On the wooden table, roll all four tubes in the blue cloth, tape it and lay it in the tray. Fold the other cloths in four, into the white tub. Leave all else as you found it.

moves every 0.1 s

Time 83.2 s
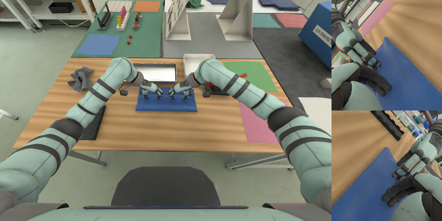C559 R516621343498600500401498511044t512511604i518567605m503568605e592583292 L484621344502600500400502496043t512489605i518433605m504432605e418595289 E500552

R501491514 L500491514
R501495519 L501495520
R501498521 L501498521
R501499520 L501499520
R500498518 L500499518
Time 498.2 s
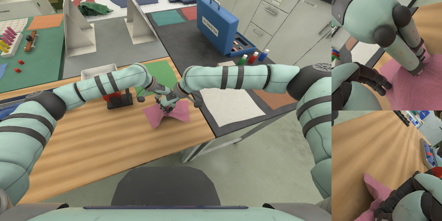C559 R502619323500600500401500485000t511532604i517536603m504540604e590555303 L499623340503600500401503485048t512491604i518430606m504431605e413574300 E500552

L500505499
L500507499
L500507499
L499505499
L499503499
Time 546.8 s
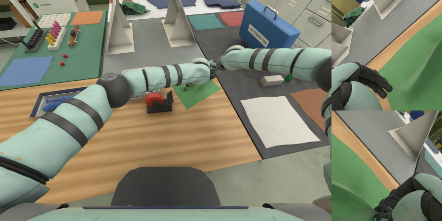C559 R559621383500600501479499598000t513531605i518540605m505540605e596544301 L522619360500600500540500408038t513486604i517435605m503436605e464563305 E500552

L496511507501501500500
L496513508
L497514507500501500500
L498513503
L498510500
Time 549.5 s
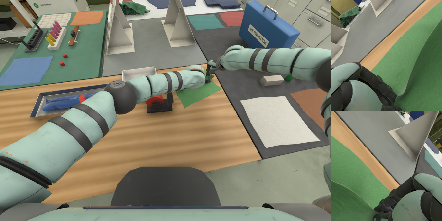C558 R559621383500600501479499598000t513531605i518540605m505540605e596544301 L521628365500600501538501408006t512472605i517454606m504453605e468567303 E500552

Lt500494499i500506499m500505500
Lt500494500i500506499m500505500
Lt500493499i500505498m500505500
Lt501497500i500501500m500502500
Lt501488496i499507497m500505498
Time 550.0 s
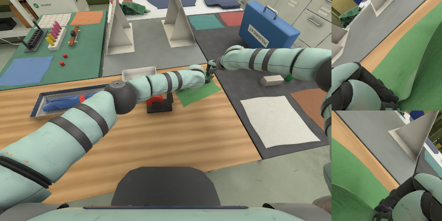C558 R559621383500600501479499598000t513531605i518540605m505540605e596544301 L521628365500600501538501408000t512470606i518459605m503458606e468567303 E500552

Lt502479492i498512495m501507496
Lt503474488i498516492m501509495
L498499499500501500500t503474489
L497497499500502500500i496512494
L495491500500504500500i497513493
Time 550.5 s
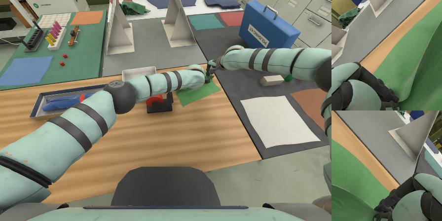C558 R559621383499600501479499598000t513531605i518540605m505540605e596544301 L521627365499600501537501407000t513468605i518460605m505458606e467567303 E500552

L493486501500506500500i498514493e486491508
L493485501501506500500
L494486501501505500500
L495490500500504500500
L496494500
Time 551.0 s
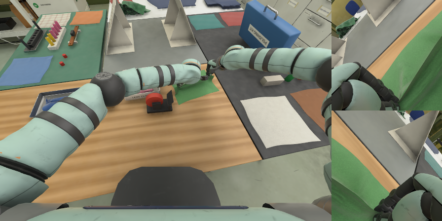C559 R559621383499600501479499598000t513531605i518541605m505540605e596544301 L518621366499600502528502404000t512468605i517460605m505458606e460563307 E500552

L497496499500501500500
hold
hold
hold
R500495497 L499496498
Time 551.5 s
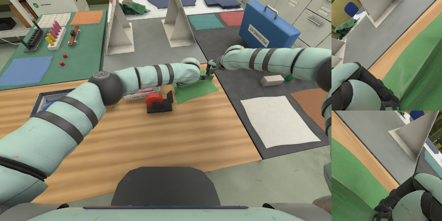C559 R559621383499600501479499598000t513531605i518541605m505540605e596544301 L518620366500600502527502404000t512468605i517460605m505458606e459563307 E500552

R500492496501500500500 L499492498
R501486494 L499485497500501500500
R502480492501500500500 L500478496501501500500
R502476490501500500500 L500473496501501501500
R502473489501500500500 L500470496501501501500
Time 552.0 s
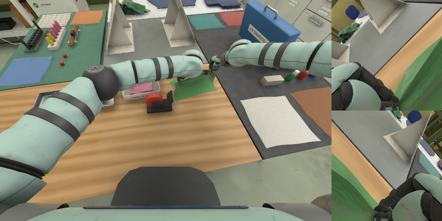C559 R560612379499600503479497598000t513531605i518541605m505540605e601539298 L518610365499600503525503403000t512468605i517460605m505458606e457559308 E500552

R503473486502500500500 L501469494502502500500
R503473483 L502471492502502500500
R505476480502501500500 L503474490502503501500
R506479478502503501500 L503477488502505501500
R507484476502504501500 L504482487502505501500
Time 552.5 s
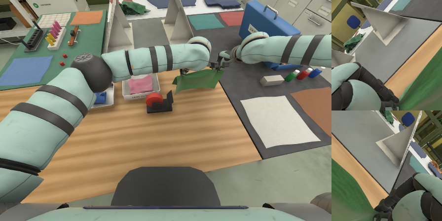C559 R563599370498600508482492598000t513531605i518541605m505540605e609531289 L520596360498600508519508402000t512468605i517460605m505458606e454553310 E500552

R507487477502504500500 L504486486502504500500
R506490480501504500500e510491487 L503490488502504500500
R504492484501503500500 L502492491
R502495490 L501494494500502500500
R501497494 L500496496
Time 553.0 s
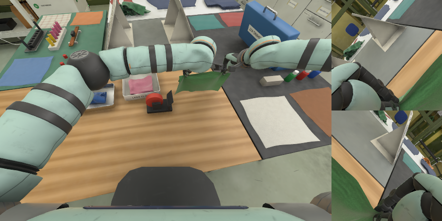C558 R566596362499599510487490599000t513531605i518541605m505540605e615527282 L523593356499599510513510401000t512468605i517460605m505458606e453551311 E500552

R500498496500500500500
L499498498
R499498499
hold
hold
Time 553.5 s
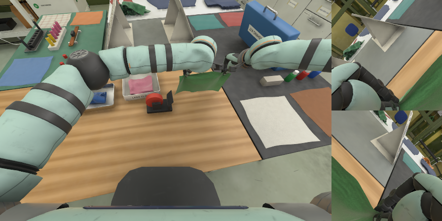C558 R566596362499599510487490599000t513531605i518541605m505540605e615527282 L523592356499600510513510401000t512468605i517460605m505458606e453551311 E500552

hold
hold
L499499499501500500500
hold
hold
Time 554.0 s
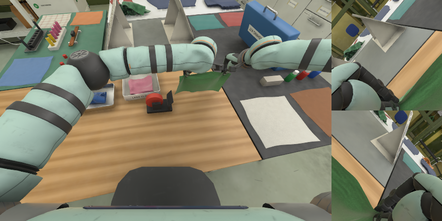C558 R566596362499599510487490599000t513531605i518541605m505540605e615527282 L523593356499599511513511401000t512468605i517461605m505458606e453551311 E500552

R500501499501500500500 L499501499
R501505498 L500504498501500500500
R503510496502500500500 L502509496502500501500
R504513493503500500500 L503514493503500501500e505506499
R504514487504500501500 L503514486504500500500
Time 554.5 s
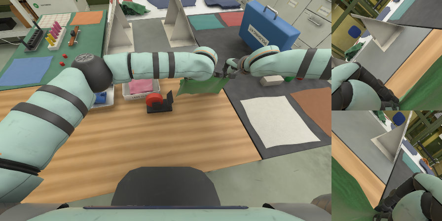C559 R568602359498599514487486598000t513531605i518541605m505540605e617530280 L524598354498599514513514402000t512468605i517461605m505458606e454552310 E500552

R503512481504500501500 L503512479504500500500
R502510478504500500500 L502512476504500501500
R502511478504500500500 L502512476503500501500
R502512479503500501500 L501514477503500500500
R502513480503500500500 L501515479503500500500
